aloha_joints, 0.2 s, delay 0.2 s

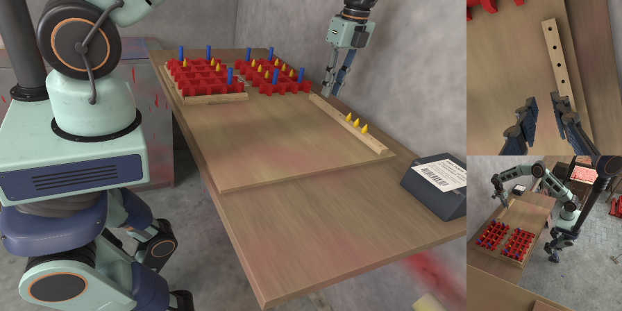R joints -1 48 15 67 -13 67 -73, 639 101 965, -1 -1 -100, 100 0 -1, 24. Torso joints 362. Base. Camera 64 -506 1273, 35 73 -59, 93 -36 10
[-0.020, 0.835, 0.269, 1.174, -0.226, 1.168, -1.277, 0.17, 0.362, 0.000, 0.000, 0.000]

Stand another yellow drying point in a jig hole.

[0.045, 0.939, 0.258, 1.010, -0.235, 1.221, -1.380, 0.17, 0.362, 0.000, 0.000, 0.000]
